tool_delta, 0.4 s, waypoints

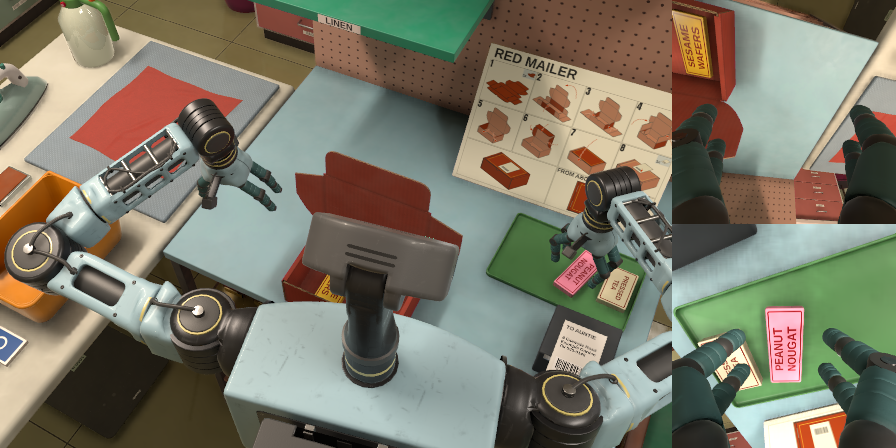R 434 1123 754, 0 100 -1, -68 0 73, 67, tips 19 -41 131, 19 42 131, -19 41 131, -19 -41 131. L -207 961 821, 7 97 25, -96 0 27, 112, tips 19 66 131, 19 -67 131, -19 -66 131, -19 66 131. Base. Camera 2011, -3 79 61, 100 3 0

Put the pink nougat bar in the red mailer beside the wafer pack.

R496502505500499500500t500499500i500500500m500501500 L501500499500500500500t500500500i500501500m500500500r500499500 B500500500
